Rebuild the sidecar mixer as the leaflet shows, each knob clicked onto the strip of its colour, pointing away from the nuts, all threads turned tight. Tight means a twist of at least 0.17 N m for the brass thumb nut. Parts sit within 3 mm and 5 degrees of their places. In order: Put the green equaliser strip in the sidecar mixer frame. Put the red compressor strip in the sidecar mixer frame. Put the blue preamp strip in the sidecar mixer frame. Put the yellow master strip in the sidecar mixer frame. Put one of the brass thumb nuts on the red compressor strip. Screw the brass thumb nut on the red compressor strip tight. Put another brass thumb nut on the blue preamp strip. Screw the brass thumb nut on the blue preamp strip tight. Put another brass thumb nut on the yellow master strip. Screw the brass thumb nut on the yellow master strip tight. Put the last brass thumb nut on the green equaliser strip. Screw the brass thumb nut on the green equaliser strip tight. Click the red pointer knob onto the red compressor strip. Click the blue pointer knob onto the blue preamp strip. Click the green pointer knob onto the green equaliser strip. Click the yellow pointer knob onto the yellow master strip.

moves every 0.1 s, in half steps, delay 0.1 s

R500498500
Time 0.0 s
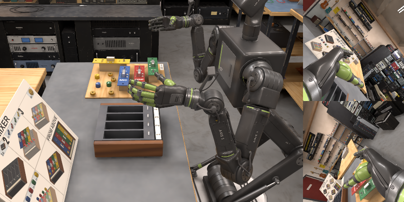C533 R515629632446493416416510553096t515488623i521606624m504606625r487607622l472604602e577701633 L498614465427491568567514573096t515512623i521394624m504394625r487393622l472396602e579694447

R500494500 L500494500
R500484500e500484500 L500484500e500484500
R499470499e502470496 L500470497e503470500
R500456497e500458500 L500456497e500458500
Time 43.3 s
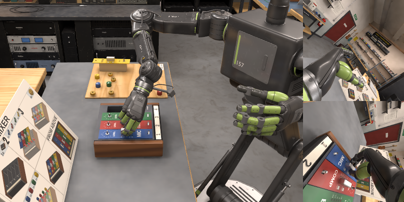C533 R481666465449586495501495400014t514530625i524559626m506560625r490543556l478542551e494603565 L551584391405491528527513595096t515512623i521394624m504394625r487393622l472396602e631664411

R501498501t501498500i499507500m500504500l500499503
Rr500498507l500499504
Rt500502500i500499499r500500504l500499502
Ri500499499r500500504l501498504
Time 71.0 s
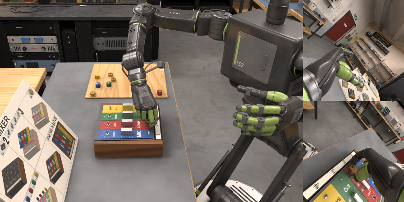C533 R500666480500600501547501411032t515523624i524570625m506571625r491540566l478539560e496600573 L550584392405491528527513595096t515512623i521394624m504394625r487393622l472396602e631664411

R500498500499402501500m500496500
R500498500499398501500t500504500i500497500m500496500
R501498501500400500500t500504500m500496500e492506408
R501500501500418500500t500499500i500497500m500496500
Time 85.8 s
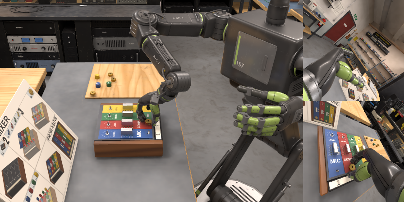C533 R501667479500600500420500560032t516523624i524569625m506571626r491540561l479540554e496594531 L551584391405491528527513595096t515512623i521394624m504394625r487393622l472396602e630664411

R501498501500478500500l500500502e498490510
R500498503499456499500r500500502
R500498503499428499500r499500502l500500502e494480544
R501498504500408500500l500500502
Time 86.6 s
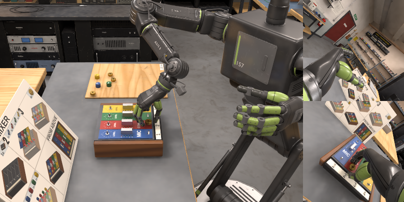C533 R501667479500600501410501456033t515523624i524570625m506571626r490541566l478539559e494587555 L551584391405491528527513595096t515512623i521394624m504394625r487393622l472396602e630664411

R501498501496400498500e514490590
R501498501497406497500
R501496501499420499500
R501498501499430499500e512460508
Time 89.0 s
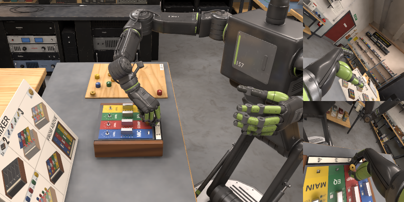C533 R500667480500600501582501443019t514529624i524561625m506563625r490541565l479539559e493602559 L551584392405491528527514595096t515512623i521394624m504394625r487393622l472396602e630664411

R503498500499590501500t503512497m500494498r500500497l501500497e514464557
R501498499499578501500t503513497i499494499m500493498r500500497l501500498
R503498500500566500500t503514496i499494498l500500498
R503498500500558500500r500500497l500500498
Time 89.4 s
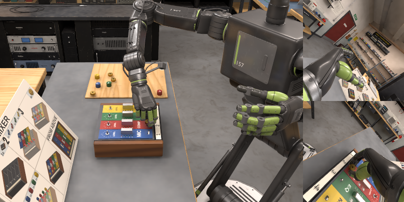C533 R500667480500600500531500405017t515529624i524561625m507562625r491540561l479540555e496595572 L551584392405491528527513595096t515512623i521394624m504394625r487393622l472396602e630664411

R503498500500554500500t502510498i499497499m499495498l500500498
R504498502501554499500r500500497l500501498e502500509
R504498502501558499500t503511498i499496499l500501498e501526513
R501500501501560501500t504513496i499495498m500494497r499501498
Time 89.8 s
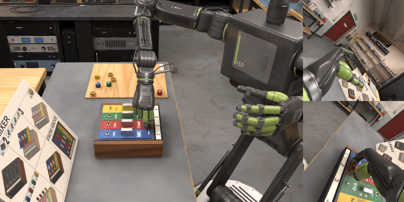C533 R500667479500600500485500401017t514529624i523561625m506563625r491540558l479540553e497592575 L550584391405491528527513595096t515512623i521394624m504394625r487393622l472396602e630664411

R501500501501562501500t504514496i499494498m500493497l500501499
R501498501501574501500l500501499
R501498501501588501500m500492497r500501499
R501500501501598501500e481518425
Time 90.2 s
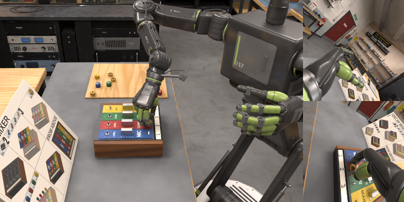C533 R500667479500600500442500418017t515530624i523562625m506563625r490541557l478541551e496596573 L550584392405491528527513595096t515512623i521394624m504394625r487393622l472396602e630664411

R501498501503604500500
R501498501503606500500t502513496r500502499e487512393
R501498501503608500500
R501498501503608500500e501516397
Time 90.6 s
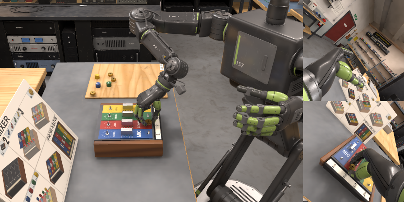C533 R500667479501600499402501482017t516530624i523562625m506563625r490543556l478542551e493599555 L550584391404491528527513595096t515512623i521394624m504394625r487393622l472396602e630664411

R503498503503606500500t502512497m500493498e512488400
R503496503504588502500t501505499i500497499m500497499e513462419
R503496503504562502500t500499500i500501500m500501500e513460443
R503498503503534500500t500497500i500503500m500503500e509472468
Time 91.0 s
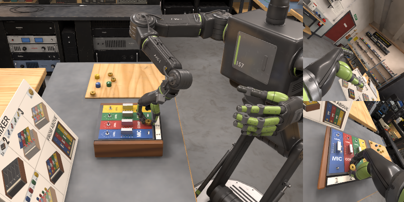C533 R501667479499600499416500554019t515529624i524562625m506564625r490543556l478542551e495595533 L551584391404491528527513595096t515512623i521394624m504394625r487393622l472396602e630664411

R503498503501514499500t501496500i500505500m500504500
Rt501494500i500507500m500506500r500498503l500499502
Rt500496500i500506500r500499503l501497503
Rr500498506l500498505
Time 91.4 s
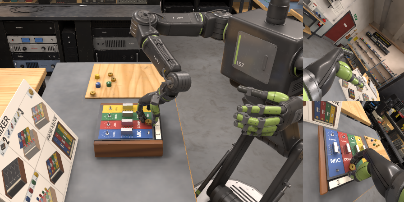C533 R501667479500600500419500559029t516524624i524568625m506569625r490542557l478541552e496594531 L551584391405491528527513595096t515512623i521394624m504394625r487393622l472396602e631664412

R501498501500498500500i500501500r500499503l500499503
R501498501500484500500l500500502
R500498503500464500500r500500502l501500502
R500498503499432499500
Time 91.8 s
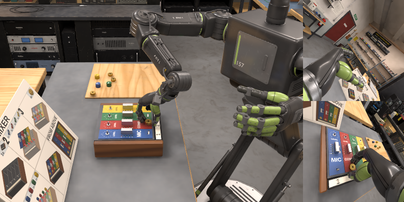C533 R501667479500600500414500551032t515523624i524570625m506571625r490541561l478539556e495594531 L551585391405491528527513595096t515512623i521394624m504394625r487393622l472396602e631664412

R501500504499404499500r500500502e492474566
R501498504499392499500r500500502l500500502
R503498503499388499500r500500502e498482599
R503498503497388500500r500500502
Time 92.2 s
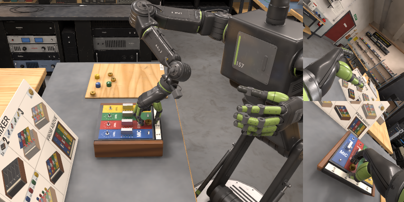C533 R501667479501600501402501482033t515523624i524570625m506571625r490541564l479539558e494589545 L551584391405490528527513595096t515512623i521394624m504394625r487393622l472396602e630664411

R503498503497388500500e510490610
R503498503497396500500r500499501
R501498501499404499500e515478559
R501498501499420499500
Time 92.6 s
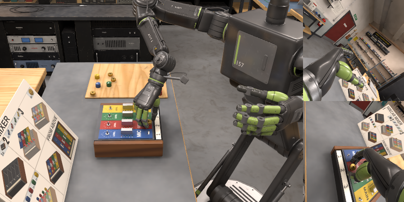C533 R501667480500600502453501412033t515523624i524570625m506571625r490540566l479539559e497585568 L551584392405491528527514595096t515512623i521394624m504394625r487393622l472396602e631664411

R499496499496442498500e510464505
R500496500496458498500
R501496501499464499500
R501498501500466500500e505470479
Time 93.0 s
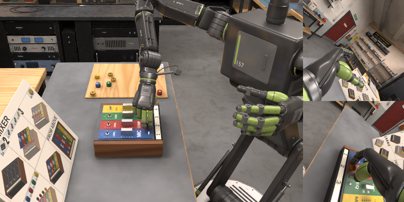C533 R501667480500600500485500401033t515523624i524570625m506571625r490540566l479539559e498579569 L550584391405491528527513595096t515512623i521394624m504394625r487393622l472396602e630664412

R499498499499466501500e499502499
R500498500499462501500e491548519
R501498501500452500500e486582529
R501498504500444500500e487592525
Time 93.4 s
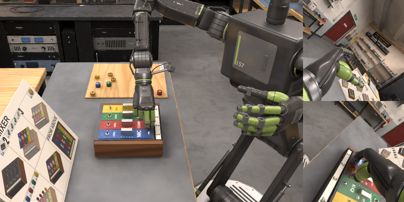C533 R500667479500600500518501402033t515523624i524570625m506571625r490540566l479539559e497585570 L551584391405491528527513595096t515512623i521394624m504394625r487393622l472396602e630664411

R501498504500440500500e490582507
R503498503499434501500t500505500i500496500m500495500
R501498501499418501500
R501498501500402500500i500495500m500495500
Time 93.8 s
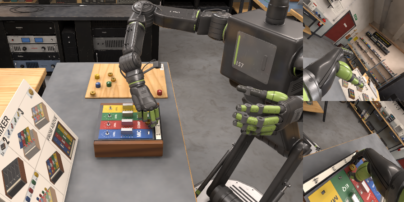C533 R500667480499600500558501418028t515525624i524568625m506568625r490540566l479539559e495597570 L550584392405491528527513595096t515512623i521394624m504394625r487393622l472396602e630664411

R501498501500394500500t500504500i500495500m500495500
R500498500499394499500t500504500i500495500m500495500e492514405
R500498500500412500500t500499500i500495500m500495500
R501500501501450501500t499499500i500495500m500500499
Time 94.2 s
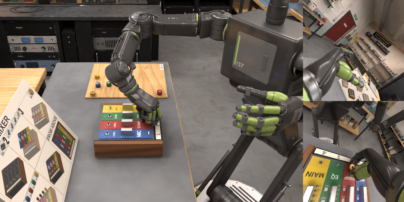C533 R500667479501600499598499482020t516528625i524563625m506563626r490540566l479539559e493602553 L550584391404491528527513595096t515512623i521394624m504394625r487393622l472396602e630664411

R503500503501518501500t500505499i500498499m500498499
R503500503501578501500t500512497i499497498m500497498r500501498l500500498e499490565
R501498504501602501500t502518495i499496498m500493498r500500497l501500497
R503498503500604500500t503515496m500495498
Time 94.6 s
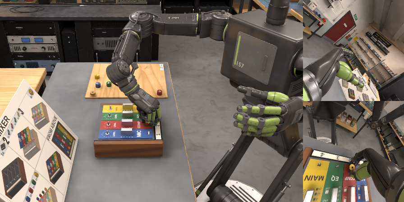C533 R500667479500600501591501458018t514529624i524561625m506562625r490540565l478539558e493602555 L551584391405491528527513595096t515512623i521394624m504394625r487393622l472396602e630664411

R503498500500598500500t504515496i499495499m500493498r500500497l501501497
R504498502500590500500m500493497r500500497e514462557
R504498502500578500500l500500498
R506498500500566500500i499494498r500500497l500500498
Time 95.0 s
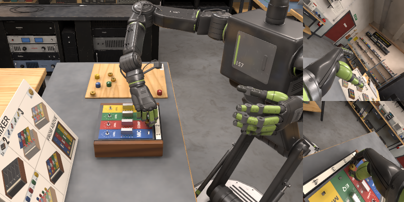C533 R500667480500600501542501409017t515530624i524562625m506562625r490540561l479540555e495597571 L550584392405491528527513595096t515512623i521394624m504394625r487393622l472396602e630664411

R506498500500558500500
R506498500500554500500e504476504
R507498502500556500500t504514496r499501498l500501498e503504506
R507498502501558501500e501534516
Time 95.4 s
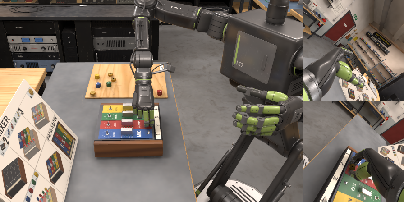C533 R500667480500600501499501400017t514530624i524561625m506562625r491540559l479540553e497590574 L550584391405491528527513595096t515512623i521394624m504394625r487393622l472396602e630664412

R506498500501558501500e498546507
R506498500501562501500m499492497r500501499l500501499 Le501498499
R506498500501576501500
R504498499500588500500
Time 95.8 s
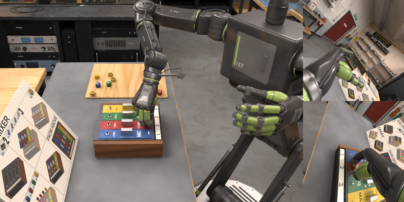C533 R500667480500600501454501411017t515530624i524562625m506562625r490541557l478541551e497597575 L550584392405491528527513595096t515512623i521394624m504394625r487393622l472396602e630664411

R503498500499596501500i498493498r500501499
R503498500501604501500e482518403
R501498499503606503500
R501498499503608503500e494518389
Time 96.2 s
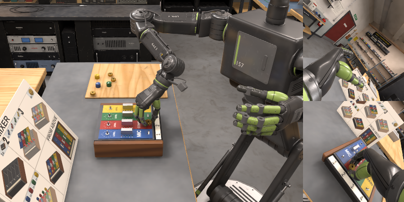C533 R500667480501600500406501466017t517530624i524562625m505561625r490542556l478542551e494602561 L551584392405491528527513595096t515512623i521394624m504394625r487393622l472396602e631664411

R503498500501608501500e503492390
R503498500503604500500t501512497i499494498m500495498r500501500e510458394 Le499500501
R503496500504584502500t501505499i500497499m500498499e513448419
R503496500503558503500t500499500i500501500m500501500r500499500e513454445
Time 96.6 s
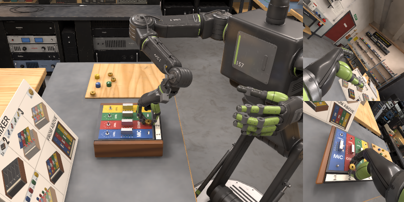C533 R501667479501600500409501541017t516530624i523562625m505561625r490543556l478542551e494600538 L550584391404491528527513595096t515512623i521394624m504394625r487393622l472396602e631664411

R501496501501532501500t500497500i500503500m500502500r500499500
R501496501500512500500t500495500i499504500m500504500
Rt500494500i500507500m500507500r500499503l500499503
Rt499496500i500505500m501507500r500499504
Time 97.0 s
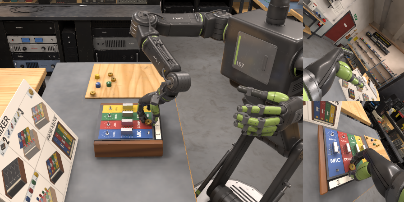C533 R501667479500600500419500559025t516526624i523566625m505565625r490542556l478541551e496594531 L551584391405491528527513595096t515512623i521394624m504394625r487393622l472396602e630664411

Rm501504500r500497504l501498506
R500498503500496500500r500499506l500499504
R500498503500482500500l500500502e498488510
R500498503500460500500l500500502
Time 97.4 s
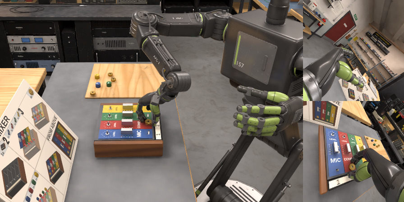C533 R501667479500600500416500554033t515523624i524570625m506571625r490540564l478540557e495593532 L551584391405491528527513595096t515512623i521394624m504394625r487393622l472396602e631664411

R500500503500426500500r500500502
R500500503499400499500r500500502e492476569
R503498503497390500500l501500501
R503498503497388500500l501500501e497482605
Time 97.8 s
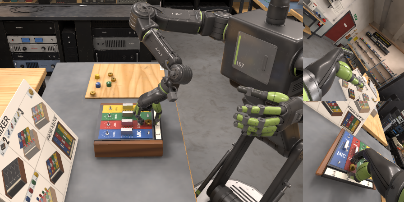C533 R501667479500600500401500489033t515523624i523571625m506571625r490540566l478539558e494589545 L551584391405491528527513595096t515512623i521394624m504394625r487393622l472396602e630664411

R503498503499386499500
R503498503499388499500l500500501e512488605
R501498501497398500500
R503498500496406498500e516476553
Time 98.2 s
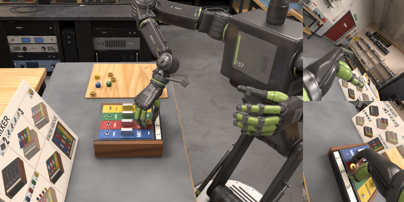C533 R501667480500600501440501420033t515523624i523571625m506571625r490540566l479539559e496586566 L551584392405491528527514595096t515512623i521394624m504394625r487393622l472396602e631664411

R503498500497424497500
R500494500497448500500
R500496500497462500500
R501498501499466499500
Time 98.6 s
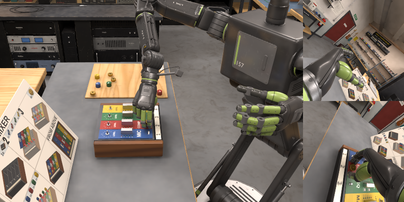C533 R501667480500600500482500402033t515523624i523570625m506571625r490540566l479539560e498579568 L550584391405491528527513595096t515512623i521394624m504394625r487393622l472396602e630664411

R500498500500468500500e506464473
R497496500499468501500e501492489
R500498500499466501500e492534515
R504500502500458500500e486578532
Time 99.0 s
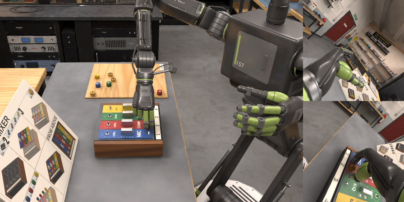C533 R500667479500600500503500400033t515523624i523570625m506571625r490540566l479539560e499575566 L551584391405491528527513595096t515512623i521394624m504394625r487393622l472396602e631664411

R503498503500448500500e486594529
R501498504499442499500e489586515
R501498504499440499500t500505500i500495500m500496500e492572500
R500498503499426501500m500495500
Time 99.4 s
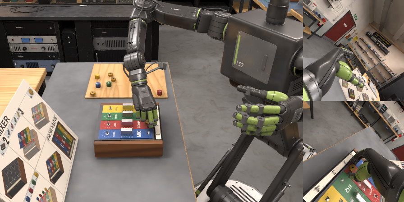C533 R501667480500600500541500409032t515523624i523570625m506571625r490540566l479539560e496592571 L550584392405491528527513595096t515512623i521394624m504394625r487393622l472396602e631664411

R500498500499408501500t500505500i500495500m500495500
R501498499499396501500t500504500i500495500m500495500
R501498501499390501500t500501500i500495500m500495500e488512400
R501498501500404500500t499499500i500495500m500495500
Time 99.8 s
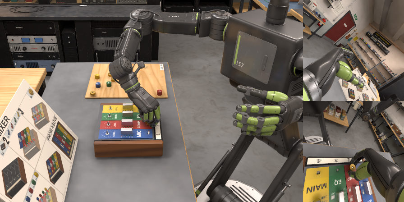C533 R500667480500600499590500457021t516528625i524563625m506564625r490540566l479539560e493602560 L550584391404491528527513595096t515512623i521394624m504394625r487393622l472396602e630664411

R501498501501430501500t499501500i500499500m500499500
R501500501501490501500t500508498i500498499m500499499r500500499l500500499
R500498503501558501500t501514496i499496498m500497498r500500497l500500497e499490547
R501498504501596501500t501516495i499494498m500494497
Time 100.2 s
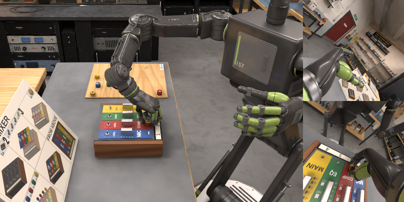C533 R501668479500600500599500484019t515528624i524562625m506562625r490540566l479539559e493603549 L551585391405491528527513595096t515512623i521394624m504394625r487393622l472396602e630664411

R503498503500604500500r500500497l501500497
R504496502500602500500t503514496i499493498r500500497l501501498e513482580
R504498502500598500500r500500497l501501498
R506498500500588500500t504513497m499493498r500500497l500500498e513456545
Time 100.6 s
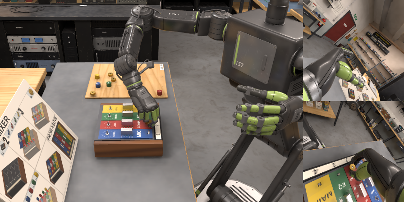C533 R500668480500600501560501420017t514530624i524562625m507562625r490540562l479540555e494600566 L550584392405491528527514595096t515512623i521394624m504394625r487393622l472396602e631664411

R506496500500570500500r500500497l500500498
R504498502500558500500
R504498502500556500500t505514496r500501498l500501498
R507498502500556500500e504496510
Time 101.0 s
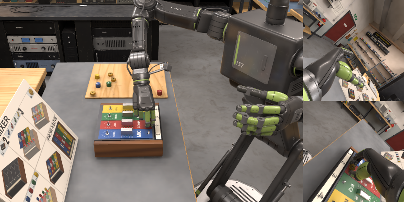C533 R500667480500600501512501401017t514530624i524561625m506562625r491540559l479540553e497591573 L550584391405491528527513595096t515512623i521394624m504394625r487393622l472396602e630664411

R507498502500556500500e501526513
R506498500500558500500r499501499l500501499
R506498500501560501500
R506498500501572501500
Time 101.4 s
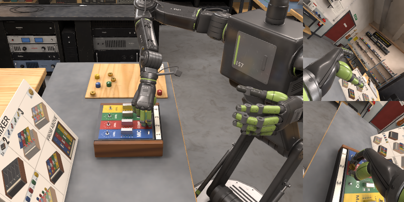C533 R500667480500600501464501407017t515530624i524562625m505562625r490541557l478542551e497594575 L550584392405491528527513595096t515512623i521394624m504394625r487393622l472396602e630664411

R504498499501586501500i498492498m500493497r500501499
R504498499501594501500
R503498500501602501500e482510406
R503498500501606501500
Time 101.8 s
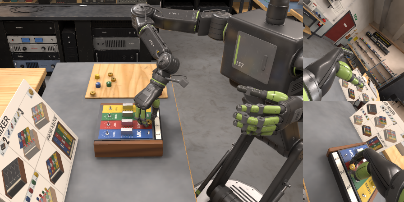C533 R500667480501600500418501443017t516530624i524562626m505562625r490542556l478542551e495598566 L550584392405491528527513595096t515512623i521394624m504394625r487393622l472396602e630664411

R503498500501606501500
R503498500501606501500e501518397
R503498500503606503500t501513497m500494498r500501499e508484396 Le496500496
R503496500503590503500t500506499i499496499m500497499r500501500e513460413
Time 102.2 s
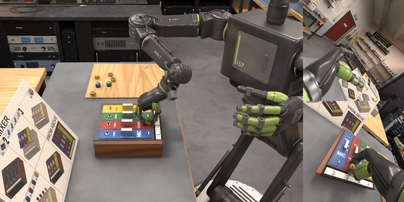C533 R501667480501600499404501529017t517530624i523562626m505561625r490542556l478542551e494600540 L551584391404491528527513595096t515512623i521394624m504394625r487393622l472396602e630664411

R501496499501564501500t500499500i500501500m500501500r500499500e513458440
R501496501500536500500t501498500i500502500m500502500r500499500e509472468
R501496501500514500500t501496500i500504500m500504500
Rt500493500i500508500m500507500r500499502l500499502
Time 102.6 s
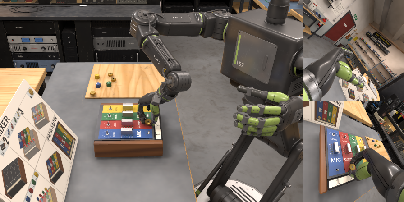C533 R501667479500600499418500557021t516528624i524564626m505564626r490542556l478542551e495594532 L551584391404491528527513595096t515512623i521394624m504394625r487393622l472396602e631664412

Rt499496500r500499503l501498503
Ri500504500m501504500r499501505l501498506
Rr500500506
R500500503500486500500i500499500l500500503
